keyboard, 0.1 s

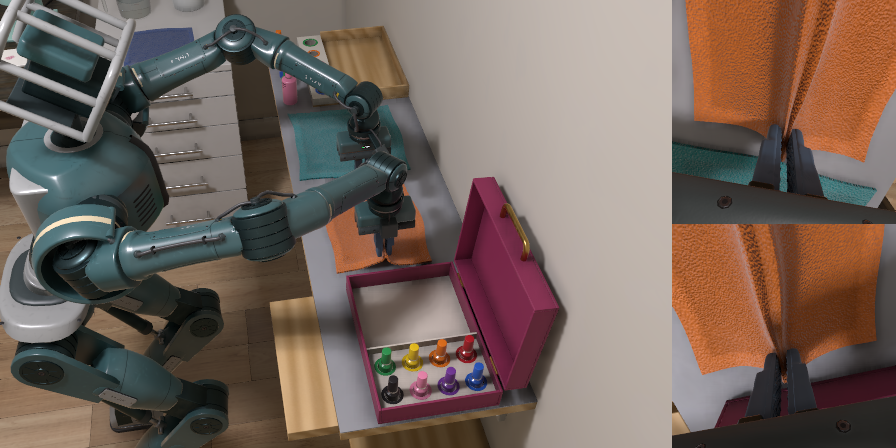R 91 1065 1001, 2 100 1, 99 -2 17, 8. L 56 1066 1222, 1 100 0, -98 1 -18, 8. Base. Camera 1910, 0 70 71, 100 1 0

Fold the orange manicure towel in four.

R> r9 l2 x1 L> r9 l2 x2
